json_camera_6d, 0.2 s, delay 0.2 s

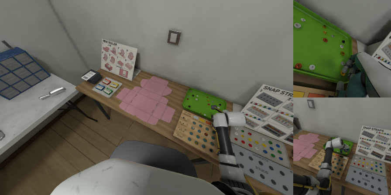R 508 158 700, 0 60 80, 71 -56 42, 12, tips 18 28 107, 18 66 108, 6 43 73, -10 42 63, -22 40 57. Base. Camera 1498, -1 -60 -80
{"arm": {"position": [0.508, 0.158, 0.700], "rotation": [-0.699, -0.576, 0.424, 0.715, -0.560, 0.419], "gripper": 0.012, "thumb": [0.018, 0.028, 0.107], "index": [0.018, 0.066, 0.108], "middle": [0.006, 0.043, 0.073], "ring": [-0.010, 0.042, 0.063], "little": [-0.022, 0.040, 0.057]}, "base": [0.000, 0.000, 0.000]}

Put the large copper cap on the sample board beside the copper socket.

{"arm": {"position": [0.517, 0.081, 0.757], "rotation": [-0.699, -0.575, 0.425, 0.715, -0.562, 0.415], "gripper": 0.013, "thumb": [0.018, 0.028, 0.107], "index": [0.018, 0.066, 0.108], "middle": [0.006, 0.043, 0.074], "ring": [-0.010, 0.041, 0.065], "little": [-0.022, 0.040, 0.058]}, "base": [0.000, 0.000, 0.000]}
